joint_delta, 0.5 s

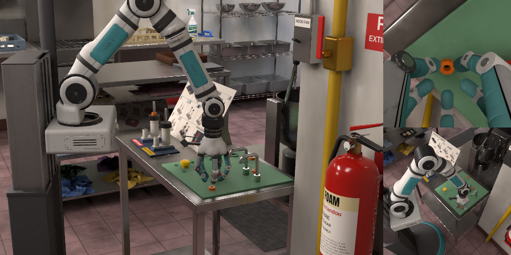R joints 0 32 121 0 27 -22, 498 -2 57, 0 0 -100, 93 37 0, 37, tips 0 -27 146, 25 -8 147, 15 21 147, -16 22 146, -25 -8 147. Torso joints 744. Base. Camera 297 -1760 756, 7 96 -28, 100 -7 0

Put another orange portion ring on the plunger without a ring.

R500547491501461499491t500505500i495502500m497496500r503497500l505501500 B500500500
